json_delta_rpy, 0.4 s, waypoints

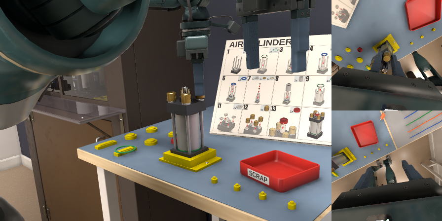R 364 -249 250, 1 -1 -100, -24 -97 0, 82. L 473 7 173, 0 0 -100, -75 -66 0, 26. Base. Camera -113 -530 310, 65 73 -22, 73 -68 -8

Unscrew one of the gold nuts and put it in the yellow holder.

{"right": {"position": {"x": 0.0, "y": -0.1, "z": 0.0}}, "left": {"position": {"x": -0.5, "y": -0.5, "z": 0.5}, "rotation": {"roll": -0.1, "pitch": -0.1, "yaw": -6.9}, "grip": 0.18}}
